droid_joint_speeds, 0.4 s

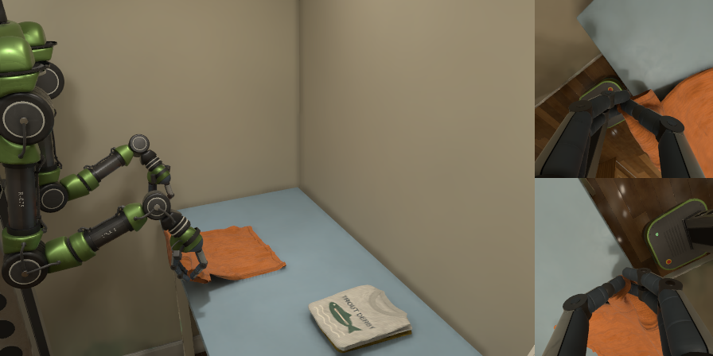R joints -3 -18 128 -18 -74 -153, 402 -237 920, 0 0 -100, -91 42 0, 0, tips 0 -6 142, 12 7 144, -12 7 145. L joints 19 -13 124 33 -88 127, 401 268 919, -1 0 -100, 77 -64 -1, 0, tips 0 4 141, 12 -1 142, -12 -8 145. Torso joints 688. Base. Camera 239 -1366 1693, 31 86 -39, 94 -35 -3

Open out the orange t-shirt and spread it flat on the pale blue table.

[0.00, -0.10, -0.11, -0.03, 0.20, 0.08, 1.00, 0.000, 0.000, 0.000, 0.000, 0.000, 0.000, 0.000, 0.000, 0.000, 0.03, -0.10, -0.11, 0.02, 0.15, -0.14, 1.00, 0.000, 0.000, 0.000, 0.000, 0.000, 0.000, 0.000, 0.000, 0.000, 0.000, 0.000, 0.000, 0.000]
